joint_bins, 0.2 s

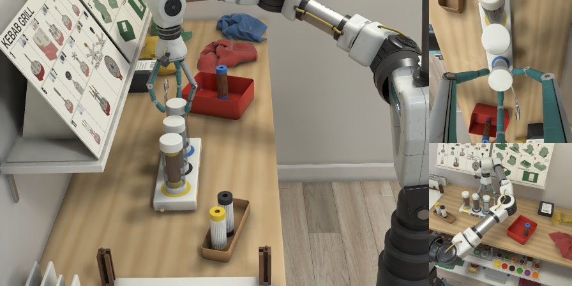R joints 119 35 -102 70 -73 98 -111, 635 -173 186, 0 0 -100, 83 -56 0, 60, tips 0 -36 199, 32 19 199, -32 19 199. Torso joints 268. Base. Camera 401 1331 1042, 8 -84 -54, -100 -6 -5

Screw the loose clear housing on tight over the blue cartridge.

128 128 128 128 128 128 128 84 128 129 128 127 127 128 129 127 128 128 128 128 128
